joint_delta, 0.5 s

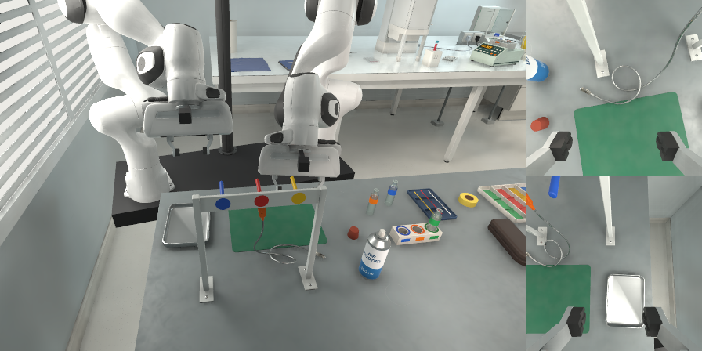R joints 19 -38 4 155 -24 37 49, 459 -217 281, 54 -9 -84, -16 -99 0, 54. L joints 36 1 -3 134 -26 16 -143, 549 25 182, 49 -17 -86, -33 -94 0, 80. Camera 1119 -269 663, -77 27 -57, 31 95 3

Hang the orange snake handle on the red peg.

R500500501500499500501500 L495432497560516509476500
